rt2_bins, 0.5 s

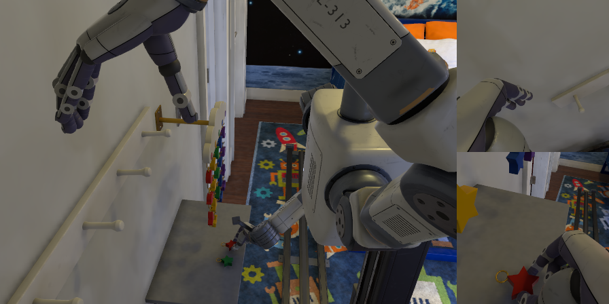R 295 -329 36, 51 -7 -85, -14 -99 0, 11, tips 15 28 124, 16 62 125, 6 44 70, -10 40 61, -21 39 55. L 414 369 921, 0 0 -100, -100 0 0, 96, tips 15 12 123, 21 -106 124, 4 -106 125, -13 -107 122, -28 -104 102. Base. Camera 310 763 1120, 1 -85 -53, -100 -1 0

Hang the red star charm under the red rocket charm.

0 130 146 160 117 57 130 255 128 128 128 128 128 128 128 128 126 128 129 125 127 128 126 128 128 128 128 128 128 0 128 128 128 128 128 128 128 128 128 128 128 128 128 128 128 128 128 128
